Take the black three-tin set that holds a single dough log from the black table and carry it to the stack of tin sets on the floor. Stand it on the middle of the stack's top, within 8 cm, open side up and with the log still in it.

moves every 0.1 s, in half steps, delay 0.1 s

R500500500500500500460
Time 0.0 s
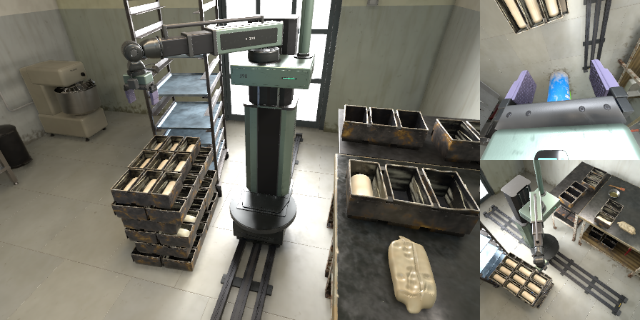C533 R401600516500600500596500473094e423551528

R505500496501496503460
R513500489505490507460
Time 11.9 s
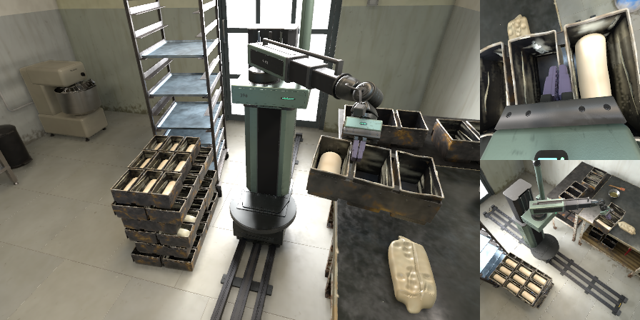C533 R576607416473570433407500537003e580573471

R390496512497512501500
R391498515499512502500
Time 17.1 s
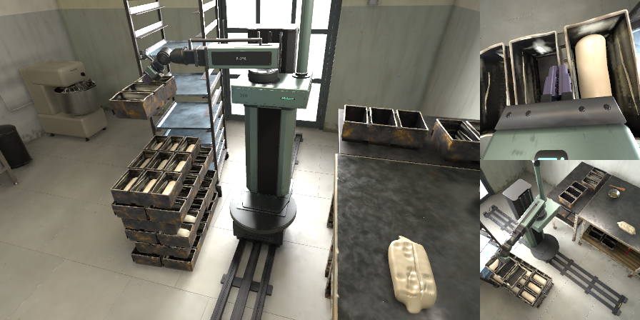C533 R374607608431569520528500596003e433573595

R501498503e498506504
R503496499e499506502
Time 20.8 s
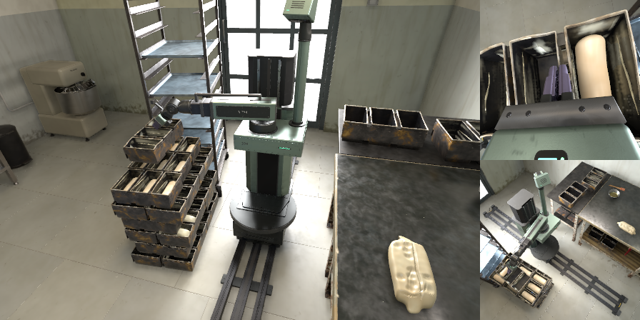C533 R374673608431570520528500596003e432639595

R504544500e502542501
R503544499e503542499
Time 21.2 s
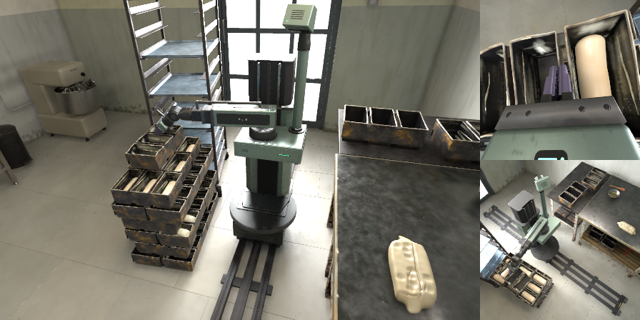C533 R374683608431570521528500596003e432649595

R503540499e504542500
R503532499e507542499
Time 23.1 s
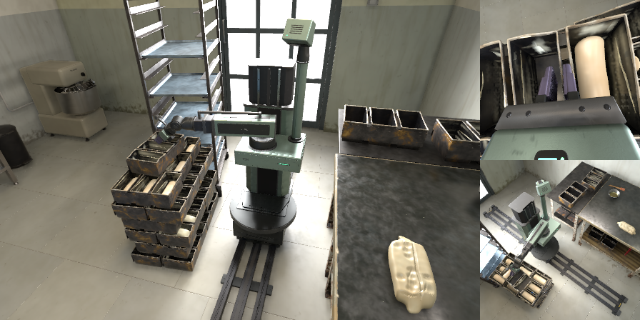C533 R374694608428567521528500596014e433661594

R500484500e500484500
R500468500e500468500
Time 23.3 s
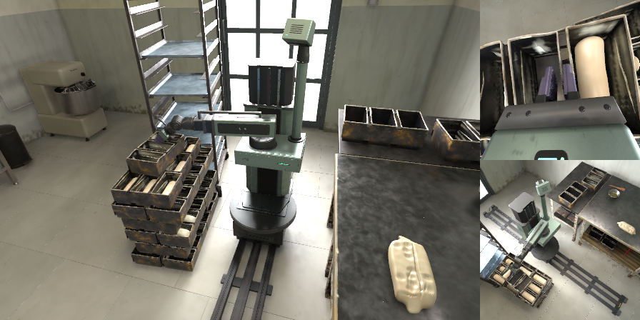C533 R374693608428566521528500596014e433661594

R500454500e502460501
R500446500e504456500
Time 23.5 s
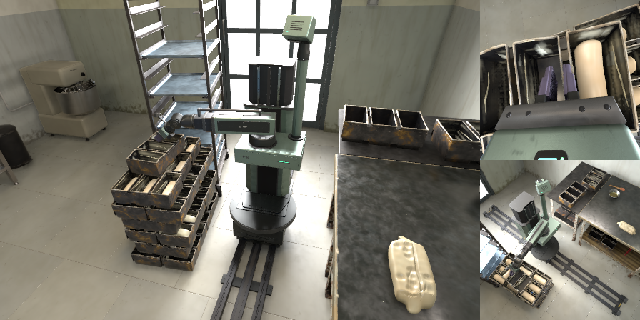C533 R374689608428566521528500596014e434658594

R500446500e504456500
R500448500e503458499
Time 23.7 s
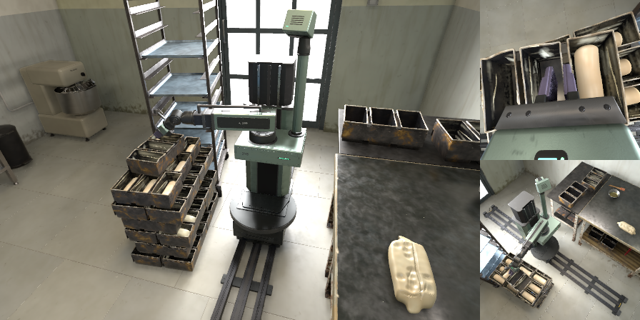C533 R374683608427565521528500596014e434653594

R500448500e503458499
R500450500e500458500
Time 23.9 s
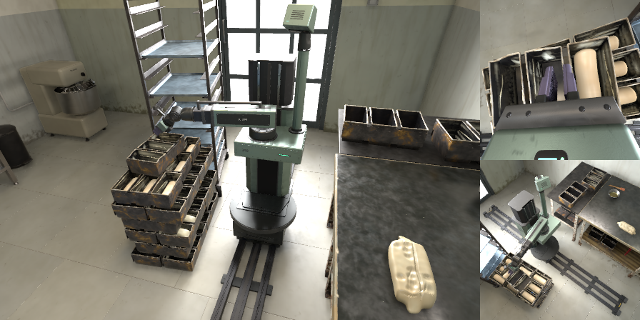C533 R374678608427565521528500596014e434648594

R500460500e497458501
R500476500e495470502
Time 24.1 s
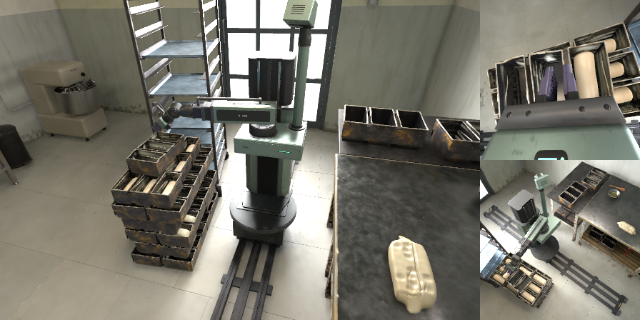C533 R374672608428566521528500596014e434640594

hold
hold
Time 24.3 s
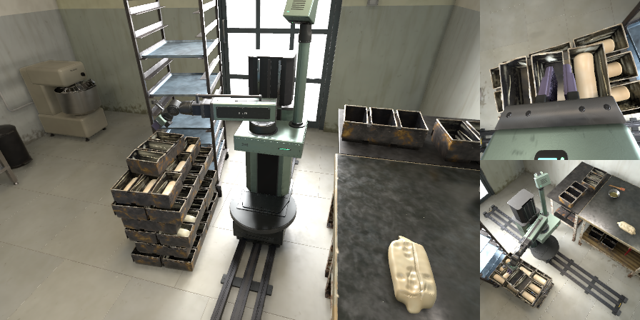C533 R374671608428566521528500596014e434639594

hold
hold
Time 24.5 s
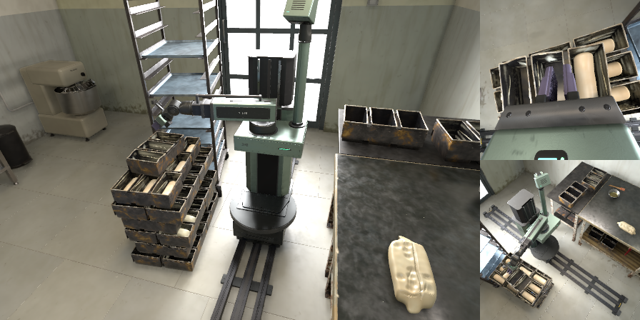C533 R374671608428566521528500596014e434639595

R500500500500500500540
hold
hold
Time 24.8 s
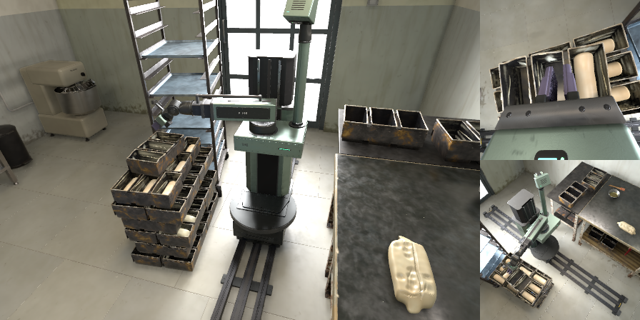C533 R374671608428566521528500596014e434639595

hold
hold
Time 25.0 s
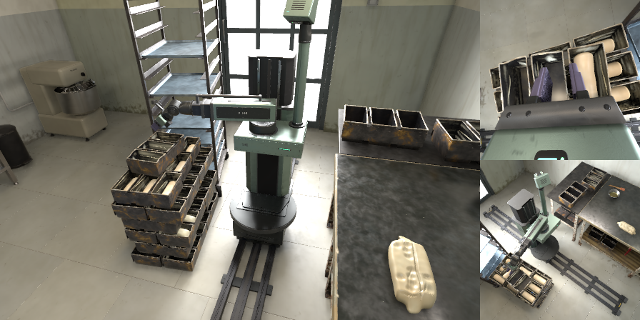C533 R374671608428566521528500596039e434639595

hold
hold
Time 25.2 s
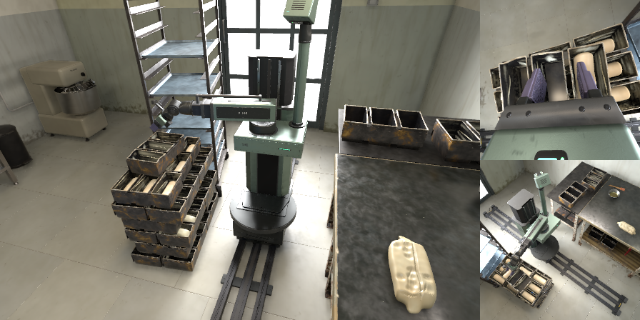C533 R374671608428566521528500596054e434639594

hold
hold
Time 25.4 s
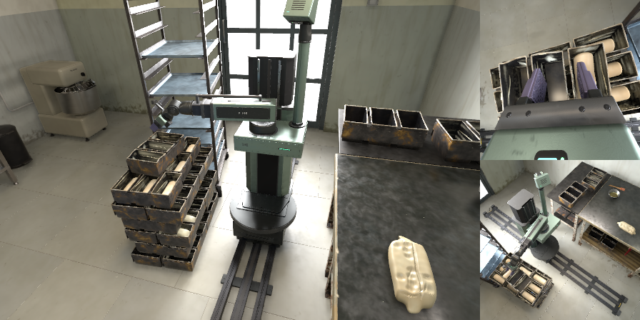C533 R374671608428566521528500596054e434639595

hold
hold
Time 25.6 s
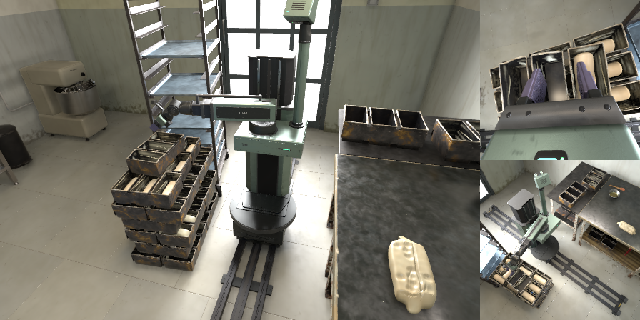C533 R374671608428566521528500596054e434639595

hold
hold
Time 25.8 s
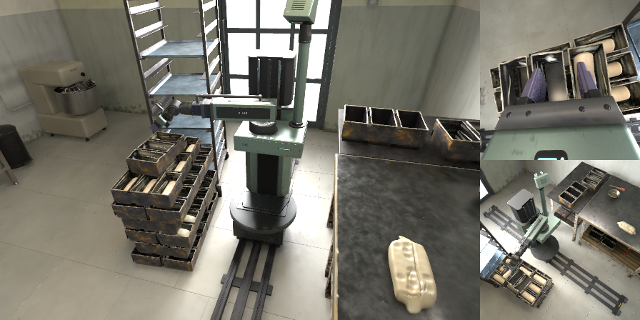C533 R374671608428566521528500596054e434639595

done
